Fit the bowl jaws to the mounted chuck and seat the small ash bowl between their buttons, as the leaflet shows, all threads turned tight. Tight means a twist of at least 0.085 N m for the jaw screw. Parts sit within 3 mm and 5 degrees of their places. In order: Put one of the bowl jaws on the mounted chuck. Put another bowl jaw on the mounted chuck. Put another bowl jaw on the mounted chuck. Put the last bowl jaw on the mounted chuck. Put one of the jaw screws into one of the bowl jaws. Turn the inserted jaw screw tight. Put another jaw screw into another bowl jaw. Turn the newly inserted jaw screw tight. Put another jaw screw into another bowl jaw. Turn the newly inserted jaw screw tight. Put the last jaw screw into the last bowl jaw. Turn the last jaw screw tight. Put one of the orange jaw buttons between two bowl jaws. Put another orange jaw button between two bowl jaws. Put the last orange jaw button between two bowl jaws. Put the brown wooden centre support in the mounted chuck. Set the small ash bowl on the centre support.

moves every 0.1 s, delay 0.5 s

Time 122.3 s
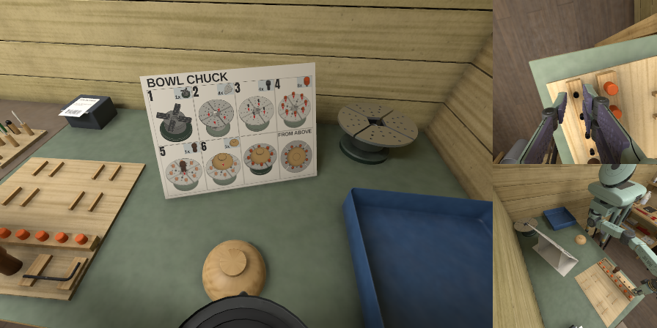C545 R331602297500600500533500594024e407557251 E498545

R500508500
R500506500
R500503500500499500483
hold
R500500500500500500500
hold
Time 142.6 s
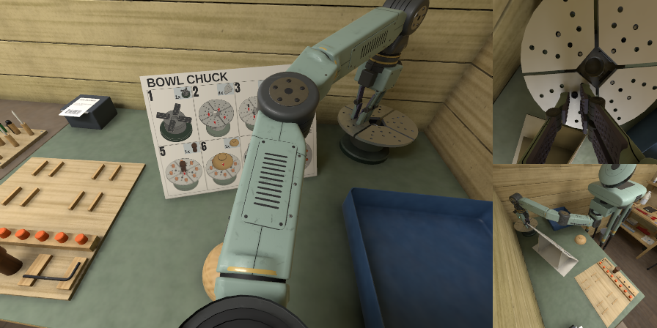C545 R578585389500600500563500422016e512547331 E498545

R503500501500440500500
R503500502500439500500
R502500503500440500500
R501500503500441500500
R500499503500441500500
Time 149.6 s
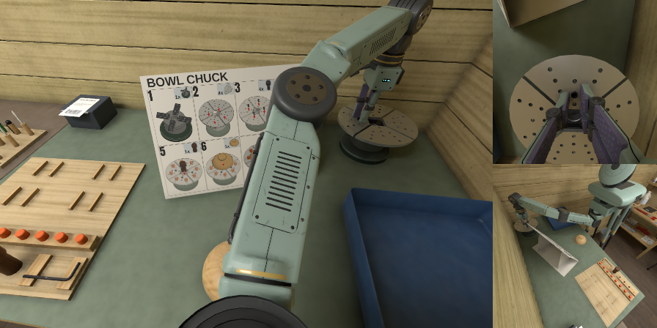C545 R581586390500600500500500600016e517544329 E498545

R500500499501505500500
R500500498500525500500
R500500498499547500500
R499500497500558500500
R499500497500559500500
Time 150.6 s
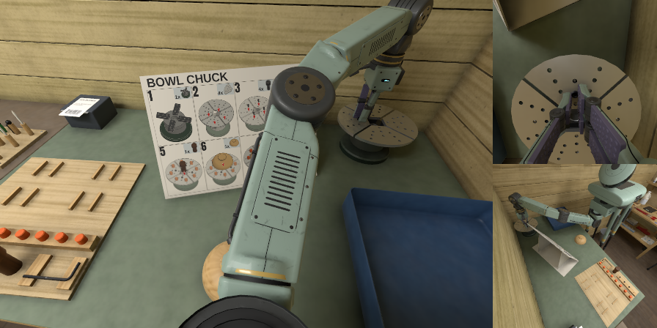C545 R581585389500600500527500596008e516544329 E498545

R497500500500559500500
R497500501500560500500
R497500502500560500500
R498500502500560501500
R498500503500560500500
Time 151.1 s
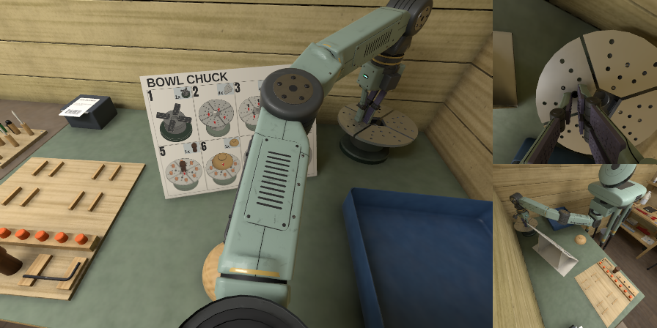C545 R579585388500600500598500518008e513545330 E498545

R499500503500560500500
R500500503500560500500
R500500503500561500500
R501500503500561500500
R502500503500560500500
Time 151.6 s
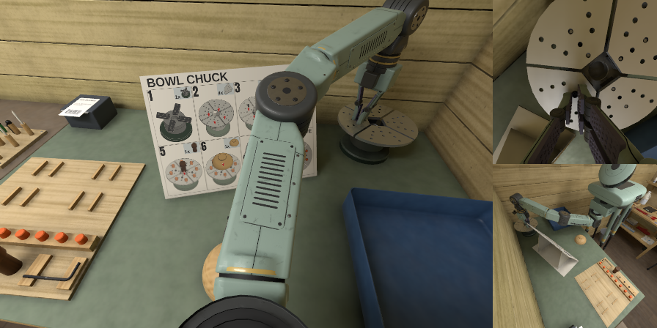C545 R578585389500600500560500420008e512547331 E498545

R502500502500559500500
R503500502500559500500
R503500501500560500500
R503500500500561500500
R503500500500556500500
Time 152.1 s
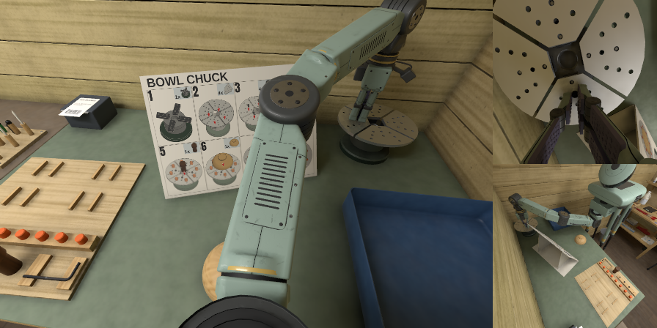C545 R578585390500600500454500411008e514548331 E498545

R502500500500535500500
R500500500500513500510
R500500500500502500508
R500500500500495500500
R499501500500474500500
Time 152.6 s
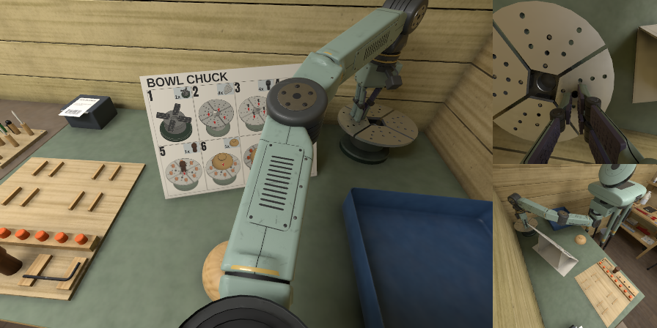C545 R579585391500600500400500502008e517549331 E498545

R497500500500453500500
R496500500500443500500
R497500499500440500500
R498500499500440500500
R498500498501440500500
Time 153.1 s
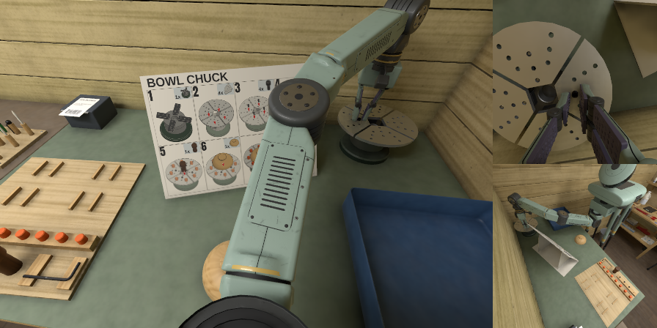C545 R580585391499600500405499531016e518549331 E498545

R498500497501440500500
R498500497500441500500
R499500497500441499500
R500500497500441500500
R501500497500440500500
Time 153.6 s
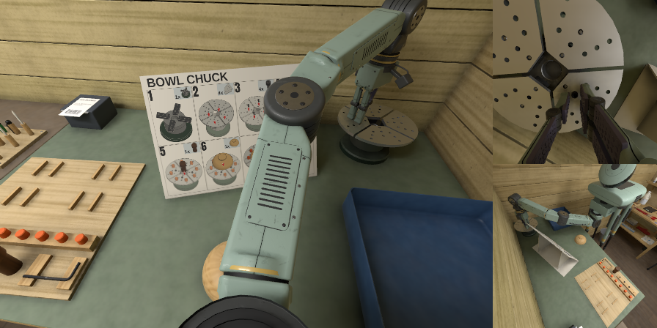C545 R578586391499600500423499436016e515549331 E498545

R502500497500439500500
R502500498500440500500
R502500499500441500500
R503500499500440500500
R503500499500440500500
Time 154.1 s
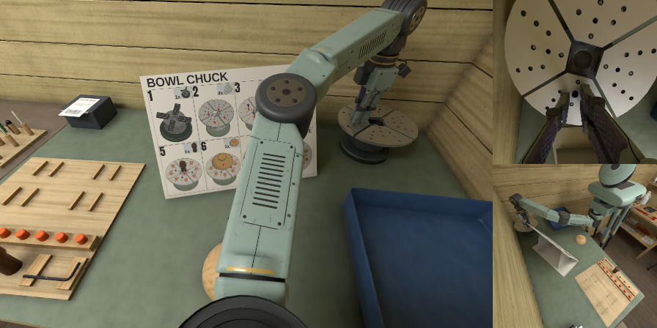C545 R577586389500600500523500403016e512547331 E498545

R503500500500440500500
R503500501500439500500
R503500501501440500500
R503500502501441500500
R502500502500441500500
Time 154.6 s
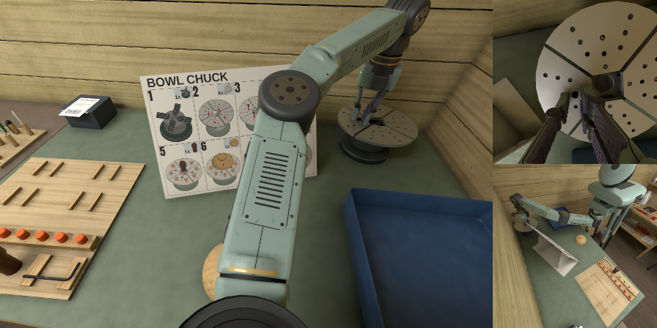C545 R579586388500600500598500479016e513546331 E498545

R501500503500441500500
R500500503500439500500
R500500503500444500500
R500500502500465500500
R500500501500487500500
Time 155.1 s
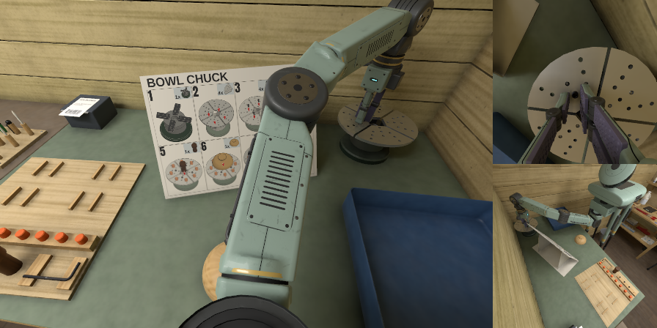C545 R580586389500600500561500579016e515544330 E498545

hold
hold
R500500500500500500484
R500500499500504500500
R500500498500524500500
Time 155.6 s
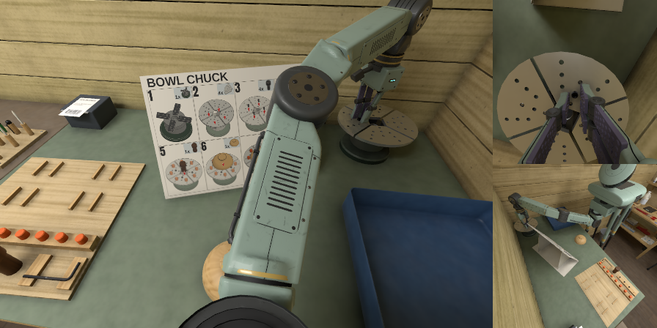C545 R581586390500600500471500596016e517544329 E498545

R500500498500544500500
R500500497500554500500
R499500497500555500500
R499500497500555500500
R498500498499556500500
R498500498499556500500
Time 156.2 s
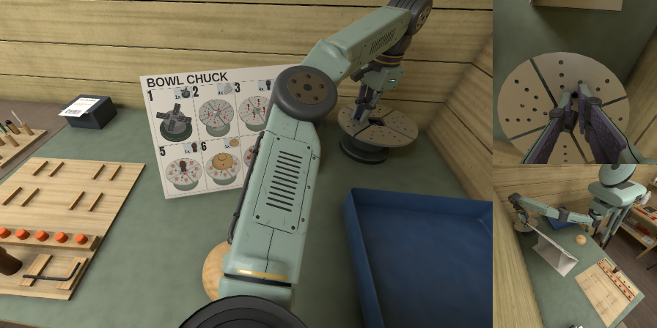C545 R581586390500600500483500599009e517544329 E498545

R498500499500555500500
R497500499500554500500
R497500500500555500500
R497500500500555500500
R497500501500555500500
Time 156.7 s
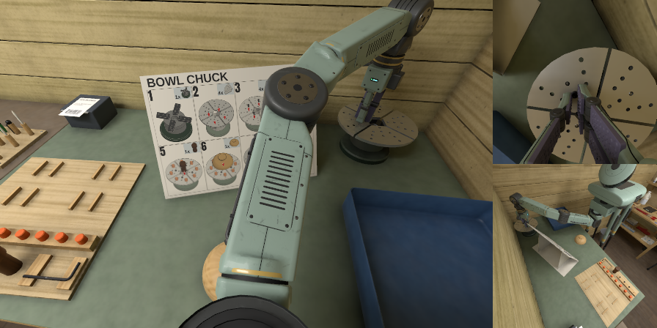C545 R580586388500600500575500566008e514545330 E498545

R498500501500555500500
R498500502500555500500
R498500502500556500500
R499500502500555500500
R500500503500556500500
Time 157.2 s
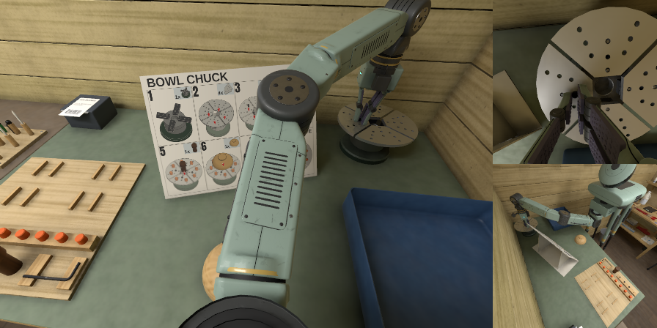C545 R579586388500600500595500468008e512546331 E498545

R500500503500556500500
R501500503500555500500
R501500502500554500500
R501500502500549500500
R502500501500542500500
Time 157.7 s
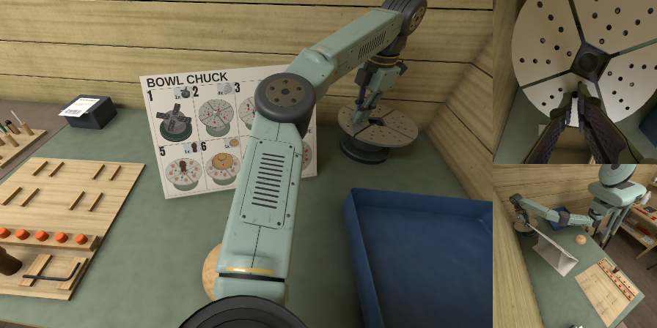C545 R578586389500600500521500402008e512547331 E498545

R502500501501536500500
R501500501501532500500
R501500501500526500500
R501500500500520500500
R501500500500511500500
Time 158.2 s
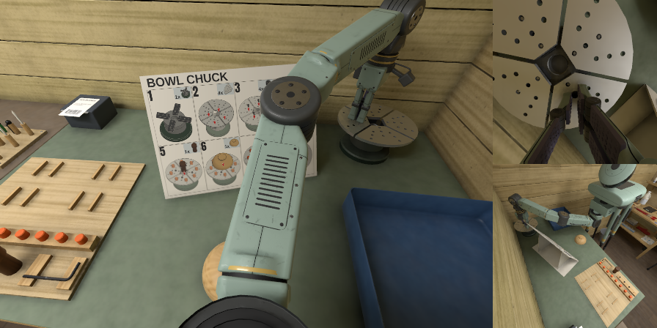C545 R578586391500600500429500430008e514549331 E498545

R500500500500498500500
hold
hold
hold
hold
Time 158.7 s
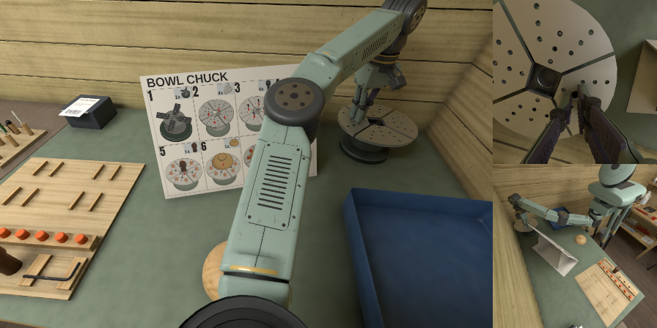C545 R579586391500600500403500477008e515549331 E498545

R500500501500508500500
R501500501499514500500
R501500501500511500500
hold
R500500501
hold
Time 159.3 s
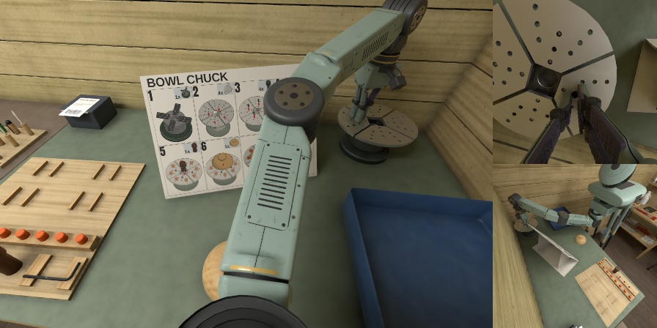C545 R579586391500600500403500475008e516549331 E498545

R500500501500500500510
R500500501500500500509
hold
hold
R500499500
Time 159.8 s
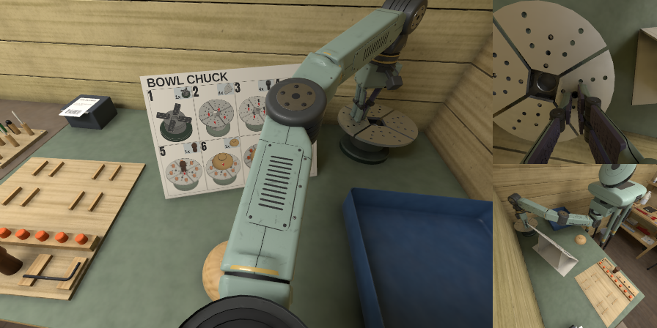C545 R579586391500600500401500489008e516549331 E498545

R500493500
R500487498
R496481491500499500500
R489478482500497500500
R475476473500493500500
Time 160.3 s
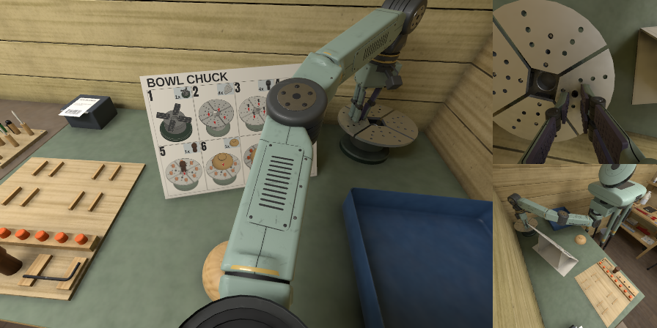C545 R579586391500600500401500489017e517549331 E498545

R461475466500488500507
R449478464499485500500
R444483465499483500500
R441488468498481500500
R438490469498480500500
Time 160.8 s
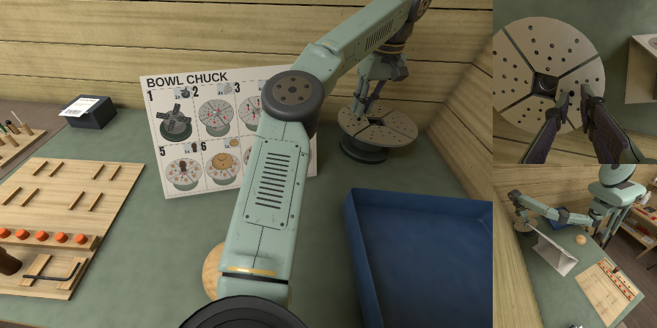C545 R577578387500600500401500487017e513545330 E498545

R438493471498480500500
R437495472498479500500
R436497473498479500500
R437498474499480501500
R436500474499479501500
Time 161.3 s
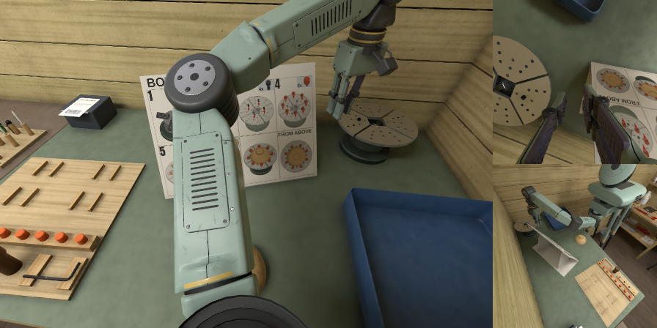C545 R551568369500600501408501460024e477539327 E498545

R435501475498478500500
R434502476498478500500
R435502477499479500500e460504448
R435503476499479501500e466494438
R435504477499478501500e471495437
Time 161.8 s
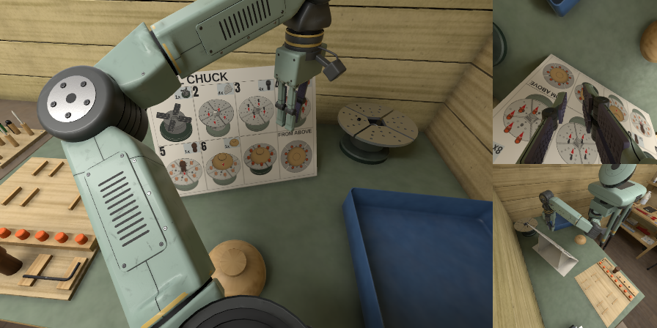C545 R518566354500600501429501429024e445538311 E498545

R435505477499478500500e476503442
R435506478499479500500e482502441
R436506479499479501500e489497441
R435506478499479501500e492501447
R435507479500479501500e494507454
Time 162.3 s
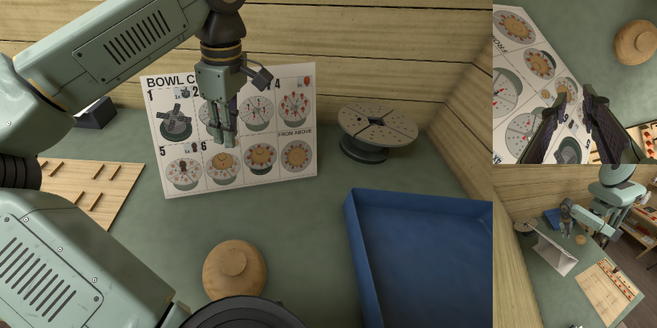C545 R483567341500600501462501408024e422539284 E498545

R435509480500479500500
R436509480500479500500e502500460
R436510479499478501500e507491463
R435510479499478501500
R435511480500479501500
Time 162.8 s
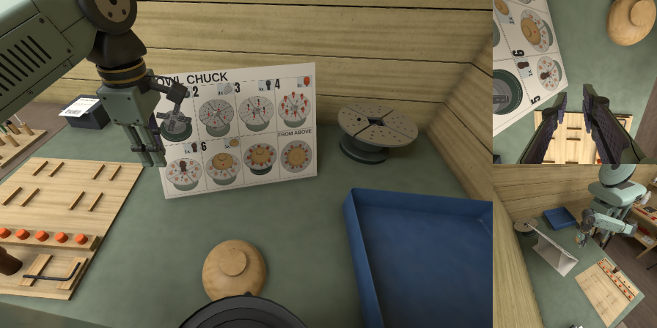C545 R449570329500600500501500400024e413540252 E498545

R435513481500479501500
R436514481500479501500
R437515482500479501500
R437516482500479501500
R435518482500478502500
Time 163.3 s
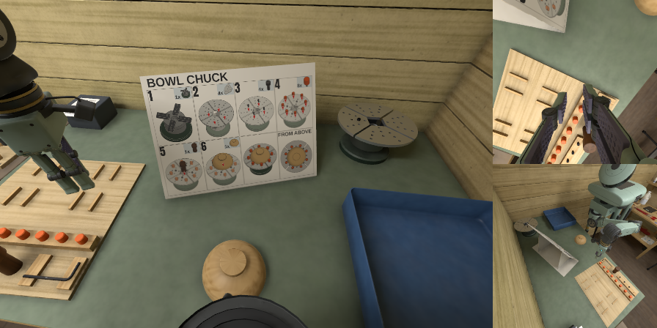C545 R414575318501600500540499408024e413541232 E498545

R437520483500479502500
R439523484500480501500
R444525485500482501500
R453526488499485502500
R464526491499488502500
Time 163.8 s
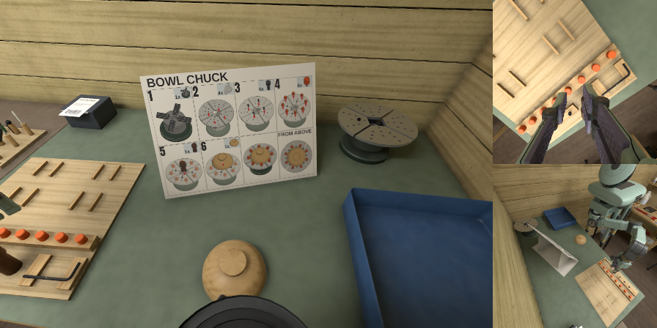C545 R380582307502600500572499431024e412547227 E498545

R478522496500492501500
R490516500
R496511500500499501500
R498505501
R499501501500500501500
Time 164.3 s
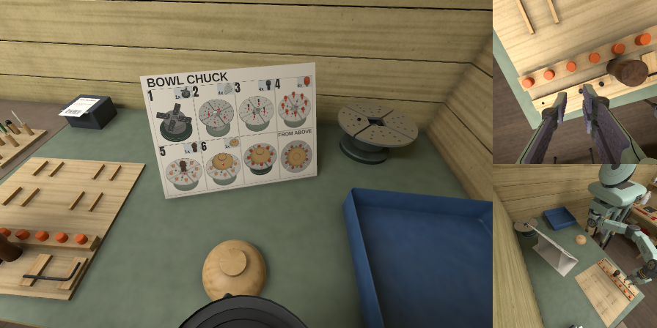C545 R349594298501600500592499460024e409553234 E498545

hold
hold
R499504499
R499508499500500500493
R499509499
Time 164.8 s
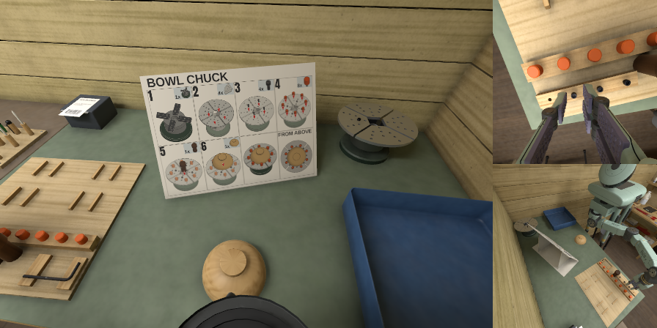C545 R343602297501600500594499467024e408557237 E498545

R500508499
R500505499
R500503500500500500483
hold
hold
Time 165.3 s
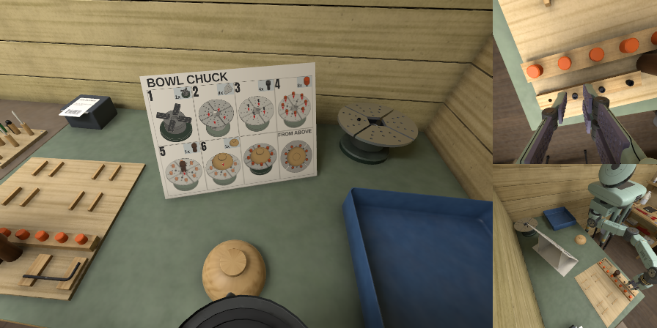C545 R342604297500600500594500467024e408557236 E498545

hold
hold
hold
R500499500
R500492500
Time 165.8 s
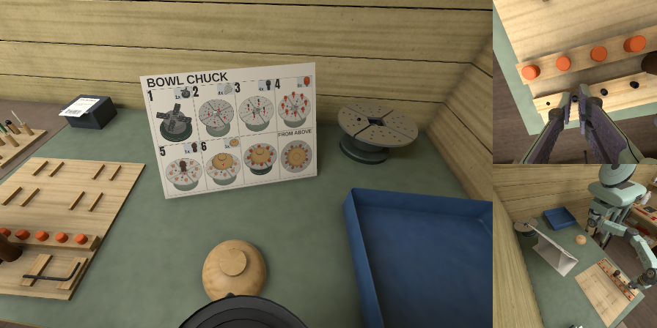C545 R342606296500600500594500467008e408559236 E498545

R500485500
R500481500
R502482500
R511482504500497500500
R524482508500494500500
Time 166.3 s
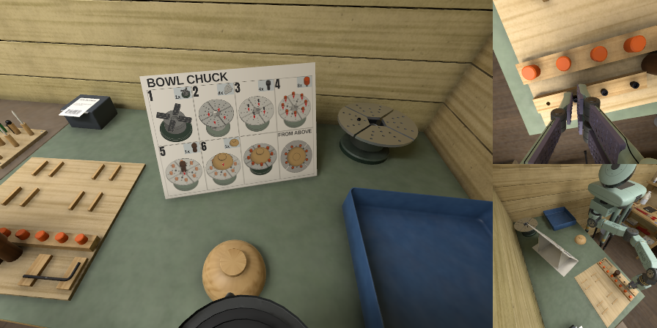C545 R342606296500600500594500467006e408559236 E498545

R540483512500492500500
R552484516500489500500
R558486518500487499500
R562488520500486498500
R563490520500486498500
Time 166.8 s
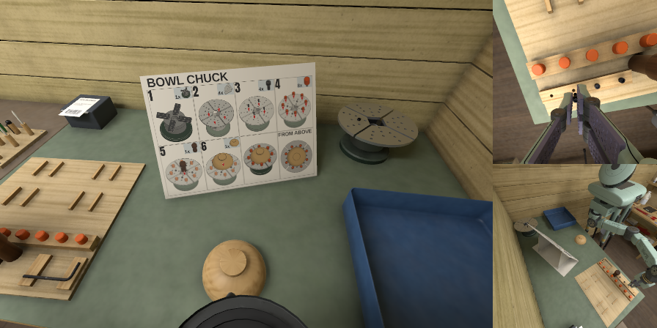C545 R344597297500600500595500468006e409554236 E498545

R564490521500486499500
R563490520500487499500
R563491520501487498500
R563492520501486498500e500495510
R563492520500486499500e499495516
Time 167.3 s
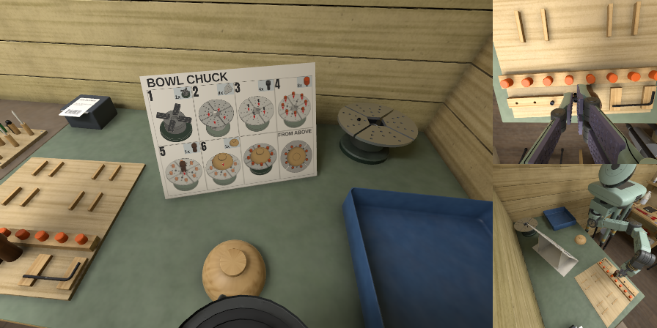C545 R371589306499600500599501489006e412548227 E498545

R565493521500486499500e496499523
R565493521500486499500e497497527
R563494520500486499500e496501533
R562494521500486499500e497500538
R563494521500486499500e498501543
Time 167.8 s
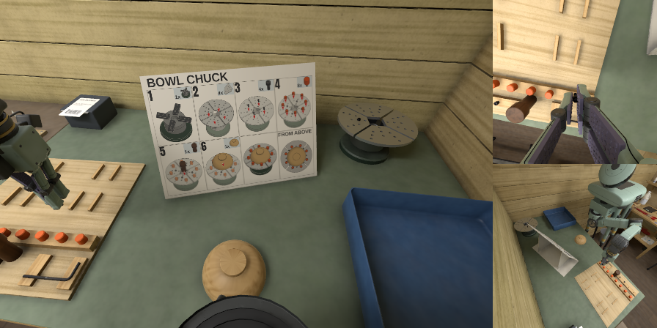C545 R405584316499600500599501514006e414541228 E498545

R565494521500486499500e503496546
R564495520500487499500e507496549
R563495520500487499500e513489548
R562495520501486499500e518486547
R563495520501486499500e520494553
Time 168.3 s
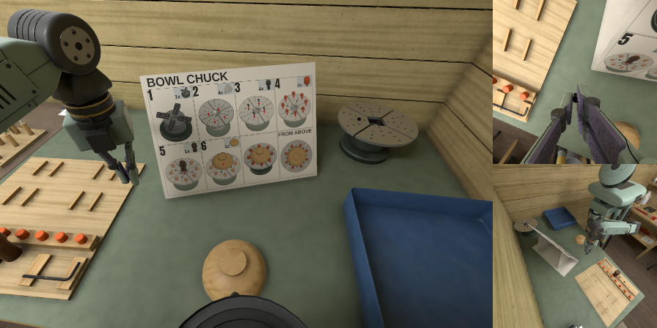C545 R439580327499600500592501539006e413539244 E498545

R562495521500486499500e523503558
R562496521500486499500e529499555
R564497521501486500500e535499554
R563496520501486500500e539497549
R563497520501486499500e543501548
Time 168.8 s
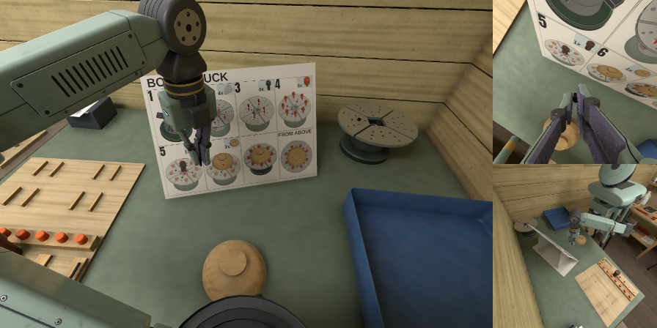C545 R474578338499600500579501562006e419534270 E498545

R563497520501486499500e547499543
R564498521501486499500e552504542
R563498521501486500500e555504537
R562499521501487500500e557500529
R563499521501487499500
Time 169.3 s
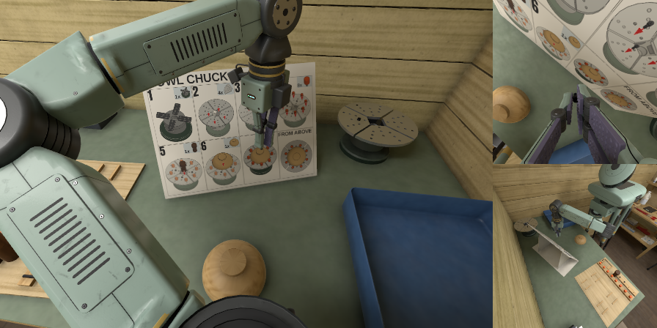C545 R508575350499600499560501580006e436533300 E498545

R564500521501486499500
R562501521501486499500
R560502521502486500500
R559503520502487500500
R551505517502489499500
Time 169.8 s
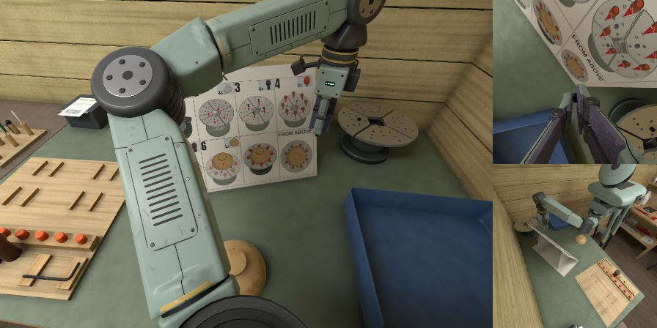C545 R543574360499600499538501593006e465534321 E498545

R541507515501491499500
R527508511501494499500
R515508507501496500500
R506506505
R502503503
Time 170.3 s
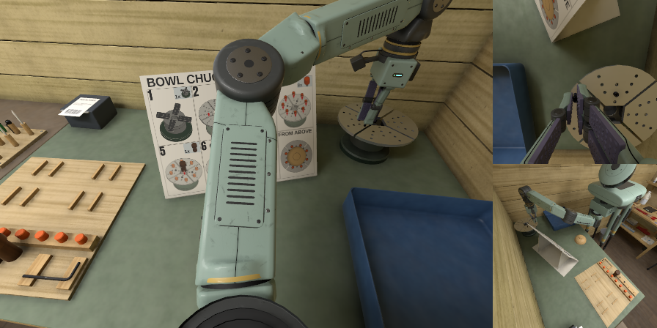C545 R579575372499600499511501599006e507536327 E498545

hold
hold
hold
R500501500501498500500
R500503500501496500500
